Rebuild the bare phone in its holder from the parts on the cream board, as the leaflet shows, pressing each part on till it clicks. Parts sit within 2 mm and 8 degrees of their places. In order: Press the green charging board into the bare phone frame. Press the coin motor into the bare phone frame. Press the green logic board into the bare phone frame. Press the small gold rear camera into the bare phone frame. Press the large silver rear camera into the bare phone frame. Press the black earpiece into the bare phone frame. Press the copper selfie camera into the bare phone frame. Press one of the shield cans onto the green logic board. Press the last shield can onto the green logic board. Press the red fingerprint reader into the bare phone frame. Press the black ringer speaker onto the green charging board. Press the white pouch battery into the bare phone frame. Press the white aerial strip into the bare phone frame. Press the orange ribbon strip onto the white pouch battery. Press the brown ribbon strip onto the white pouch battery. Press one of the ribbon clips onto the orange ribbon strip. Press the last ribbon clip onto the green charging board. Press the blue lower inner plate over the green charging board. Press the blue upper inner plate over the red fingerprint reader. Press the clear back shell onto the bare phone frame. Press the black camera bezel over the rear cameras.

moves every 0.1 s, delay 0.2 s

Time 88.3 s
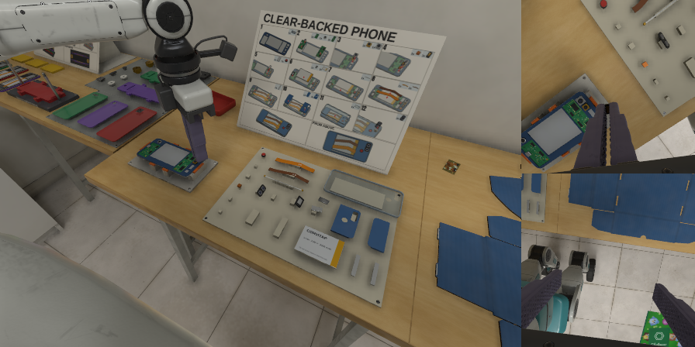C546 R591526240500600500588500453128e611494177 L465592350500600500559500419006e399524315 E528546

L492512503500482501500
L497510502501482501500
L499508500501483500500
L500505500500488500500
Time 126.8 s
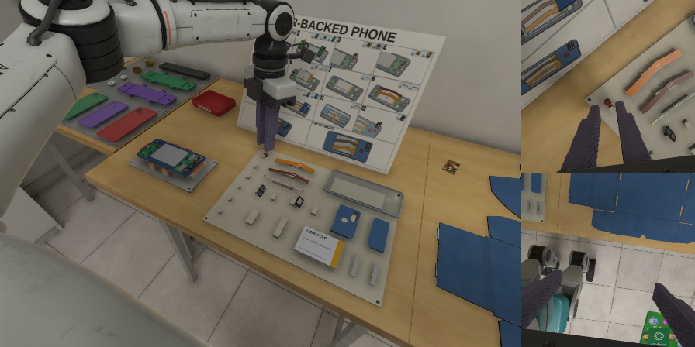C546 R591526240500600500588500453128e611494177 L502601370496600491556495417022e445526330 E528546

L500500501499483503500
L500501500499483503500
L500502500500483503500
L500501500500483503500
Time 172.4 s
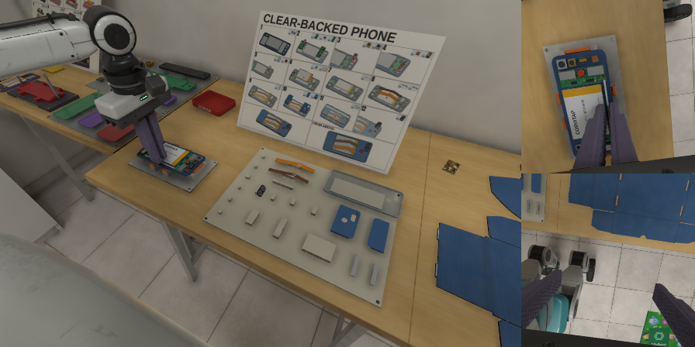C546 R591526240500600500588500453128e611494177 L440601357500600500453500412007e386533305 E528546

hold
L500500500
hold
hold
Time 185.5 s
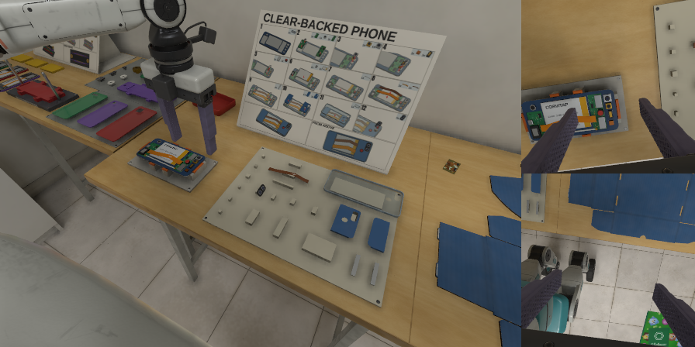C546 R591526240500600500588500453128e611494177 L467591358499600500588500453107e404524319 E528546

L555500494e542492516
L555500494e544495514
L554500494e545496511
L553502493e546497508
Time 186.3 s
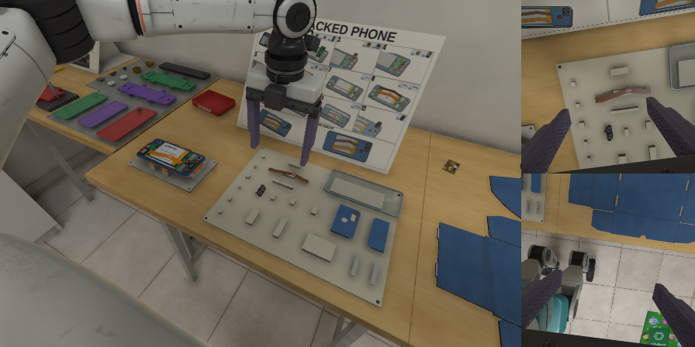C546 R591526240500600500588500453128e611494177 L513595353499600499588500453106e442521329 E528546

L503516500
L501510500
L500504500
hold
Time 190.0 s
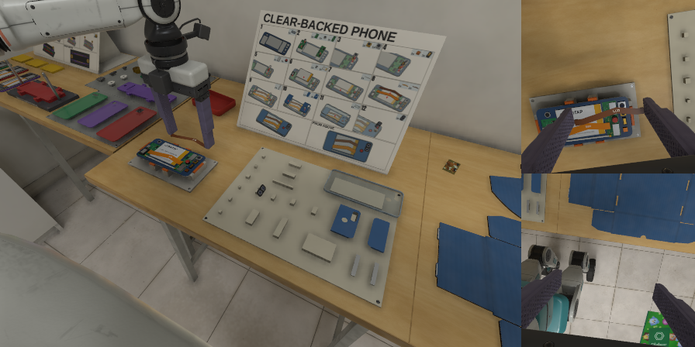C546 R591526240500600500588500453128e611494177 L453592366501600500588500453097e398526315 E528546

L485516504
L494513502
L498508501
L500503500
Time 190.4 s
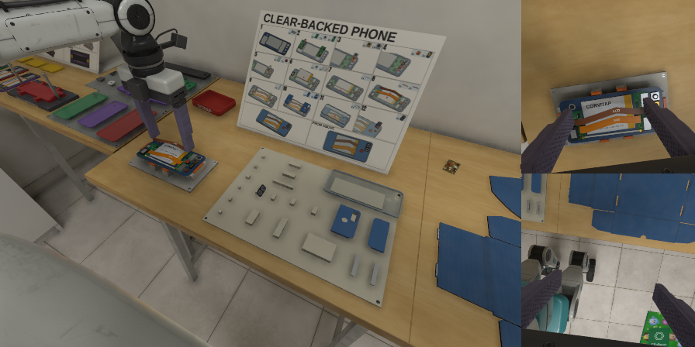C546 R591526240500600500588500453128e611494177 L445598368500600500588500453097e394529313 E528546

hold
hold
hold
L500503500
L501506500
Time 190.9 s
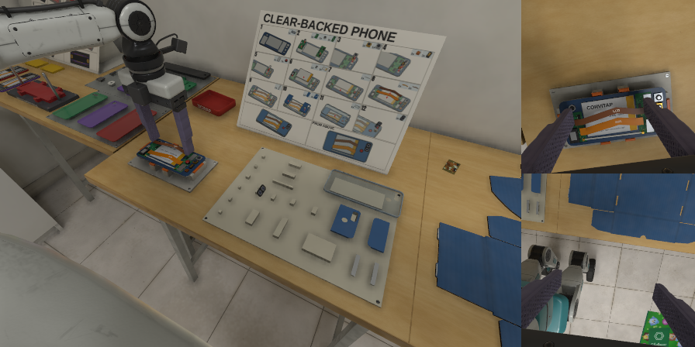C546 R591526240500600500588500453128e611494177 L445599368500600500588500453097e394529313 E528546

L500507500
L500506500
L500504500
L500503500500500500506
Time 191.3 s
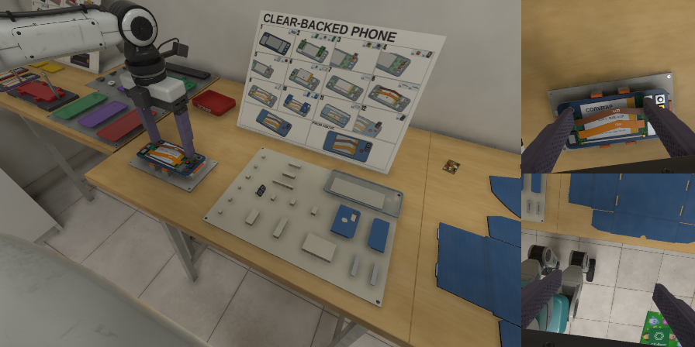C546 R591526240500600500588500453128e611494177 L445602368500600500588500453097e394530313 E528546

hold
hold
hold
hold
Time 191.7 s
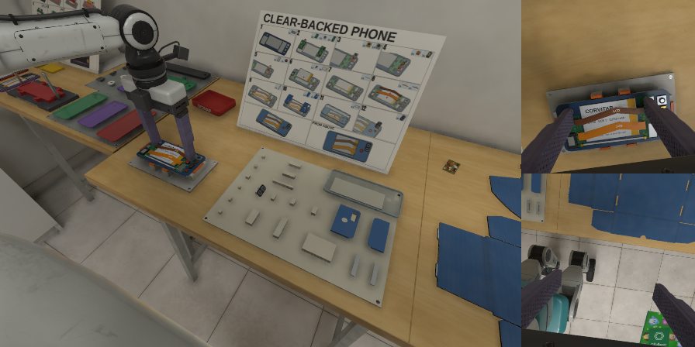C546 R591526240500600500588500453128e611494177 L445602368500600500588500453103e394530313 E528546

hold
L501496500
L500493499
L499494498
L498498497
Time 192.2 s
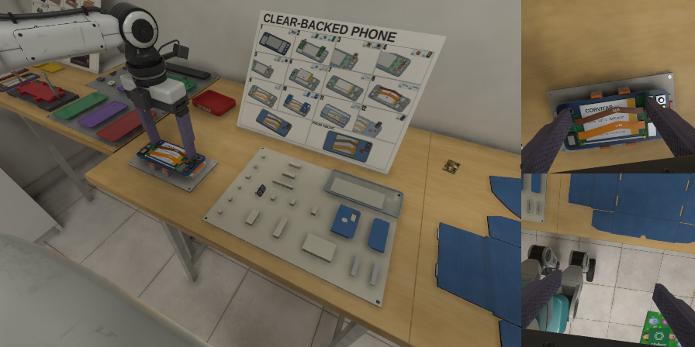C546 R591526240500600500588500453128e611494177 L445601368500600500588500453103e394530313 E528546

hold
hold
L500500499500499500465
hold
L500500500500500500500
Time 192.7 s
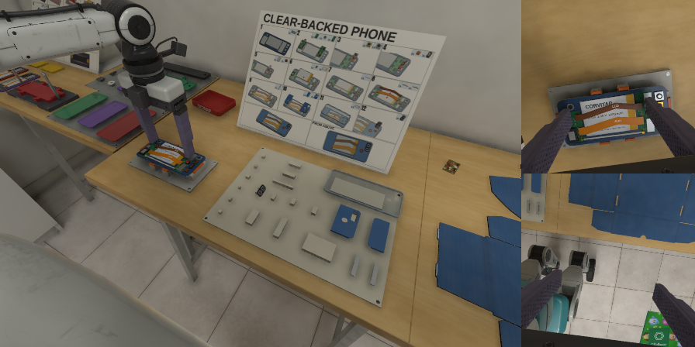C546 R591526240500600500588500453128e611494177 L445600367500600500588500453103e393530312 E528546

hold
hold
hold
hold
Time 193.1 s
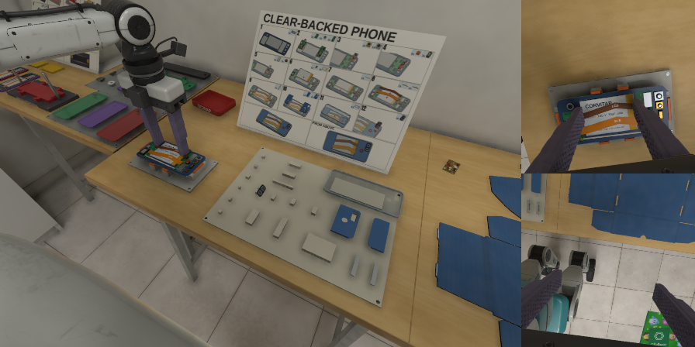C546 R591526240500600500588500453128e611494177 L445600367500600500588500453068e393530312 E528546

L500503500
L500505500
L500506500
L500507500
L500508500
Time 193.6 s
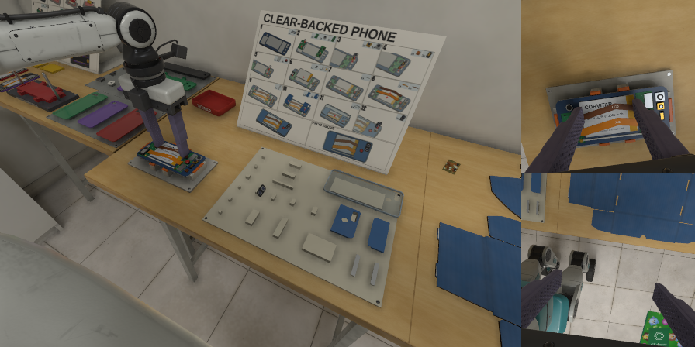C546 R591526240500600500588500453128e611494177 L445602367500600500588500453068e394530312 E528546

L500512500
hold
L499512500
hold
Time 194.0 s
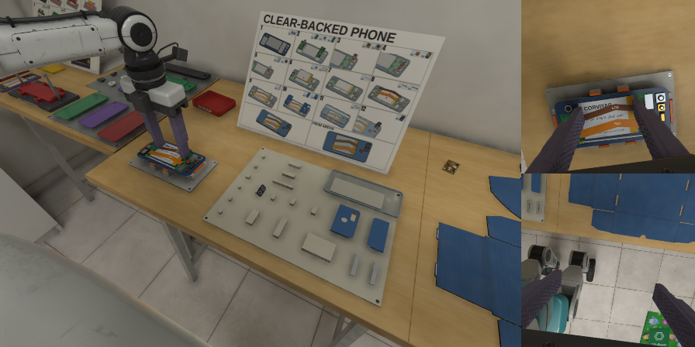C546 R591526240500600500588500453128e611494177 L445603368500600501588500453068e393531313 E528546

hold
L500499500499501500500
L501487499499503500500
L508476495500509500500e500492499
L516473488501515500485e503489501
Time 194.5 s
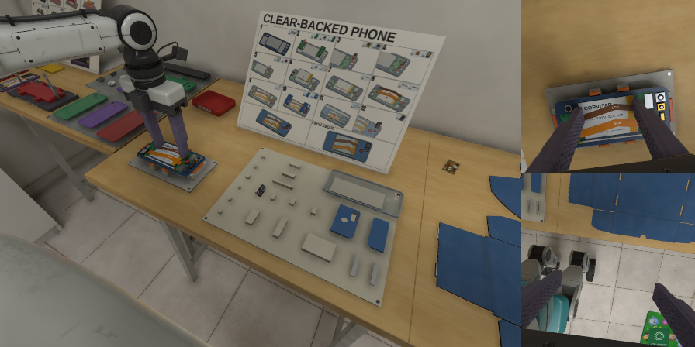C546 R591526240500600500588500453128e611494177 L445601367500600499588500452068e394530312 E528546

L527481480501518500500e506489503
L537490473500519500500e509493506
L542495469499518500500e514495510
L544499467499518500500e518494512
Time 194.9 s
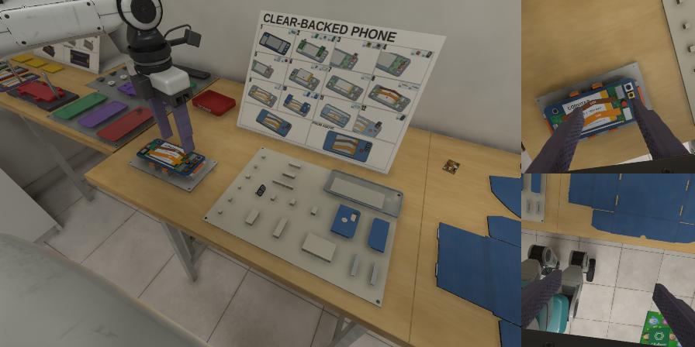C546 R591526240500600500588500453128e611494177 L456592359500600501572501431053e396526313 E528546

L545500467500518500500e522492513
L545500467500518499500e524492513
L544500467499518499500e526492513
L544500467499518500500e531492514
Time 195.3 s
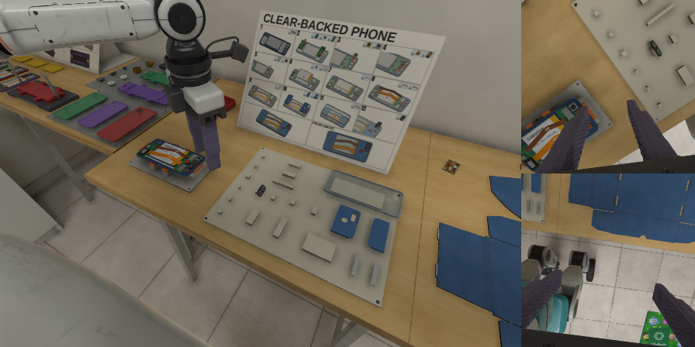C546 R591526240500600500588500453128e611494177 L476592344500600501551501414053e405523319 E528546

L544500468499518500500e535493514
L544500468499518499500e537492512
L545500467500518499500
L544500467500518499500
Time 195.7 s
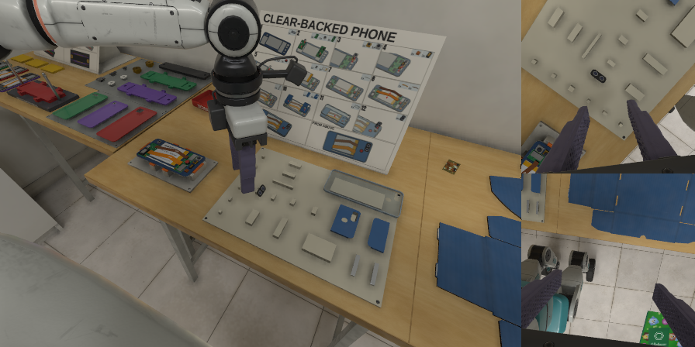C546 R591526240500600500588500453128e611494177 L495592330499600500525500403053e421519325 E528546

L544500467499518499500
L544500468499518499500e547496503
L545500468500518500500e550494499
L544501467500518500500e550496496
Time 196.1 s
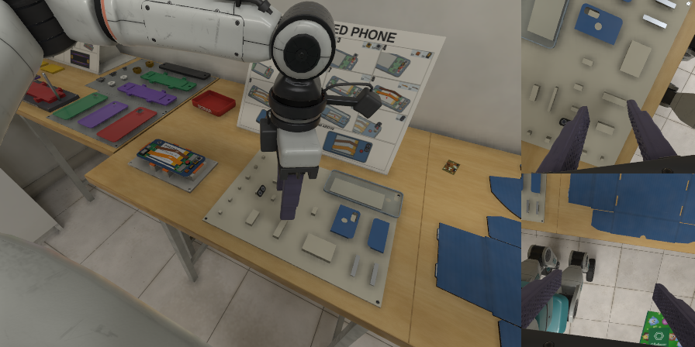C546 R591526240500600500588500453128e611494177 L515592316500600500497500400053e441517328 E528546

L543503468500518499500
L540507471500518499500
L530515478500518499500
L520522485500517499500
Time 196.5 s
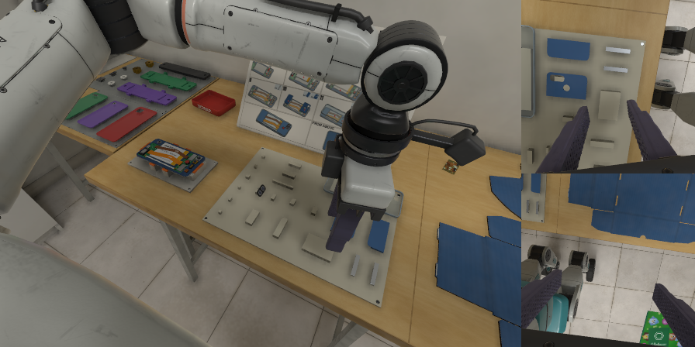C546 R591526240500600500588500453128e611494177 L533593302499600500470500405053e463517325 E528546

L510521493500511499500
L503517498500505499500
L500510500
hold
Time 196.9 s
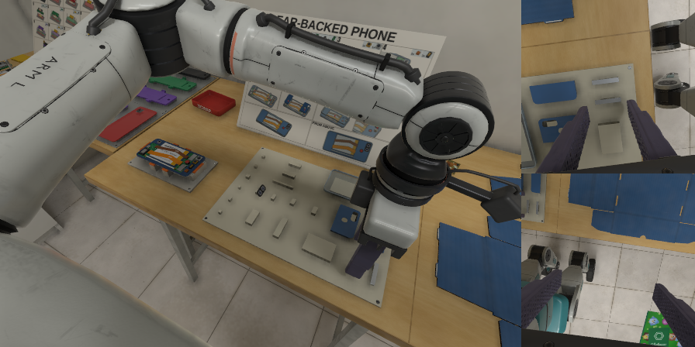C546 R591526240500600500588500453128e611494177 L539602298500600500454500411053e470523324 E528546

hold
hold
L500504500
L499509500e501501500
L499510500
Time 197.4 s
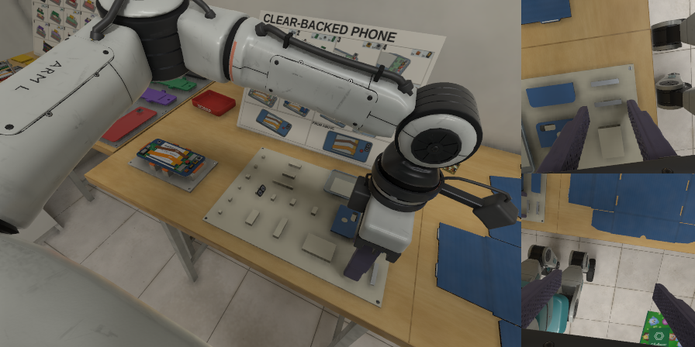C546 R591526240500600500588500453128e611494177 L539603298500600500454500411053e470523325 E528546

L500509500
L500507500
L500504500
L500502500
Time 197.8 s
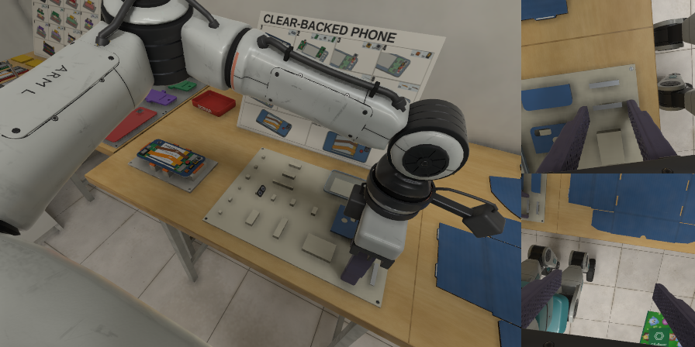C546 R591526240500600500588500453128e611494177 L539607298500600500454500411053e470525325 E528546

hold
hold
L500500500500500500484
hold
hold
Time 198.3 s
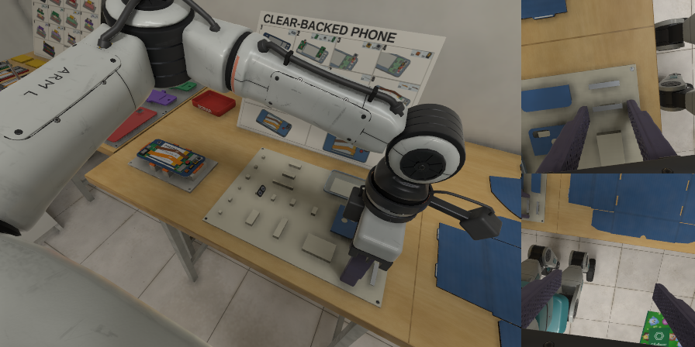C546 R591526240500600500588500453128e611494177 L539608298500600500454500411053e470525325 E528546

hold
hold
hold
L500493500
L500485501
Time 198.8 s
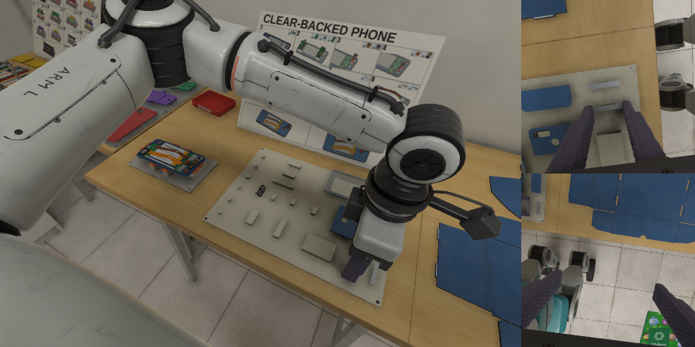C546 R591526240500600500588500453128e611494177 L539608298500600500454500411040e470525325 E528546

L497476502
L492471505
L480472514
L468477522e462489507
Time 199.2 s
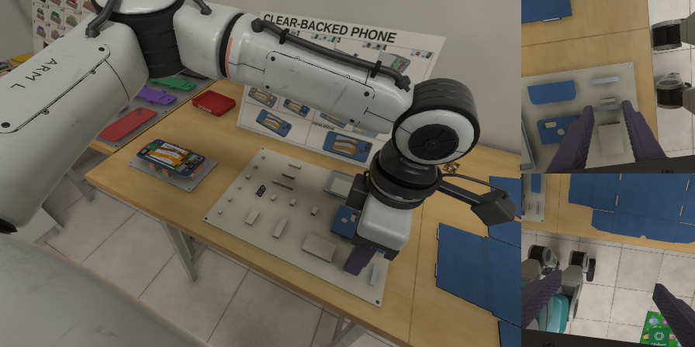C546 R591526240500600500588500453128e611494177 L537598299501600501454501411040e467521325 E528546

L461487529e455493507
L457496531499501501500e452500506
L456500531e451505504
L455500532e452505500
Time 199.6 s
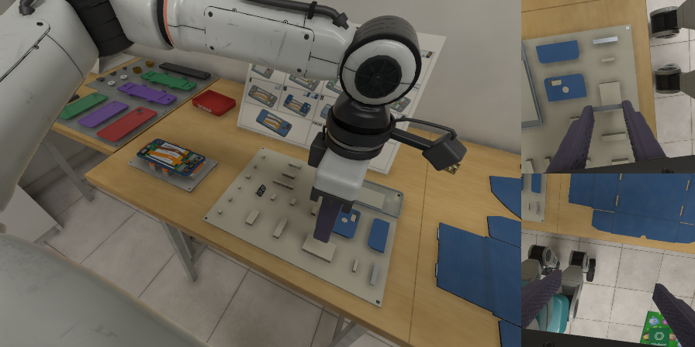C546 R591526240500600500588500453128e611494177 L521592310501600500453500412040e448518328 E528546

L456500532e453505497
L456500531e455506494
L456500531e456506491
L456500532
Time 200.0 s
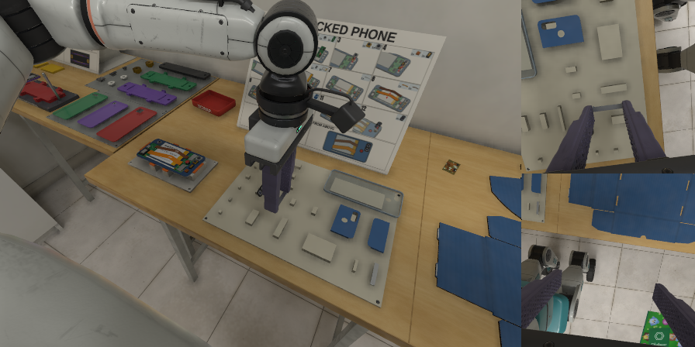C546 R591526240500600500588500453128e611494177 L504592323501600499453500412040e431520328 E528546

L456500532
L456500532
L456500532
L456500532
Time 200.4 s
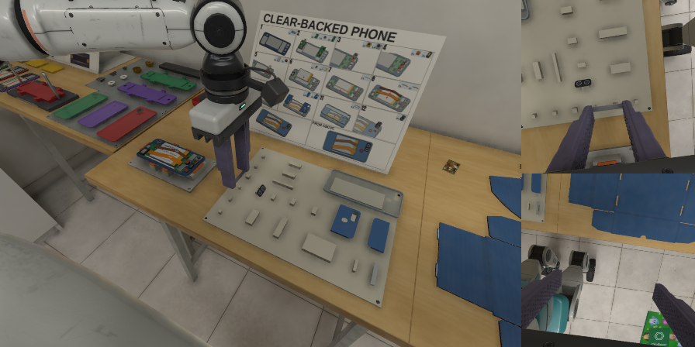C546 R591526240500600500588500453128e611494177 L484592336501600499453500412040e412524323 E528546

L456501531e475505485
L457501530e479503486
L461504528
L467509524
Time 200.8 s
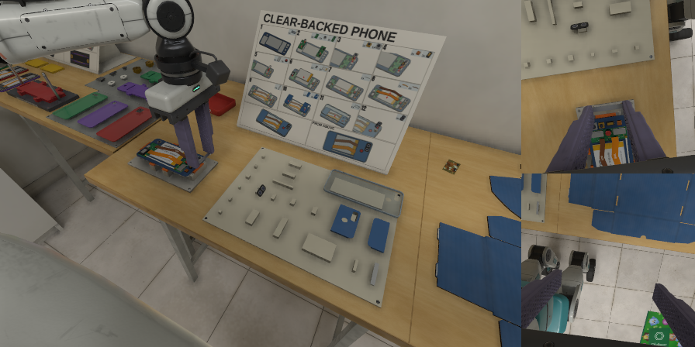C546 R591526240500600500588500453128e611494177 L463592352501600499453500412040e397528315 E528546

L478513517
L488515509
L495513504
L499508501
